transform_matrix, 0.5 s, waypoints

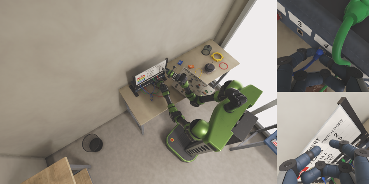R 673 -131 1272, 88 -24 -42, -47 -60 -65, 0, tips 0 -12 146, 12 21 146, -12 -22 98. L 763 -102 918, 75 7 -66, 30 -92 25, 0, tips 0 1 141, 12 -20 147, -12 21 97. Base. Camera 189 652 2552, 34 -29 -89, -71 -70 -5
right matrix: 0.101 -0.473 0.875 0.673 -0.765 -0.599 -0.235 -0.131 0.636 -0.646 -0.423 1.272; gripper: 0.000; thumb: 0.000 -0.012 0.146; index: 0.012 0.021 0.146; middle: -0.012 -0.022 0.098
left matrix: 0.585 0.305 0.752 0.763 0.390 -0.918 0.069 -0.102 0.711 0.253 -0.656 0.918; gripper: 0.000; thumb: 0.000 0.001 0.141; index: 0.012 -0.020 0.147; middle: -0.012 0.021 0.097
base: 0.000 0.000 0.000

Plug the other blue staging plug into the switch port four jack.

right matrix: 0.102 -0.474 0.875 0.675 -0.765 -0.600 -0.236 -0.131 0.636 -0.645 -0.424 1.272; thumb: 0.000 -0.012 0.145; middle: -0.012 -0.022 0.097
left matrix: 0.585 0.306 0.751 0.769 0.388 -0.919 0.071 -0.102 0.712 0.250 -0.656 0.916; thumb: 0.000 -0.009 0.136; index: 0.012 0.006 0.137; middle: -0.012 0.022 0.097
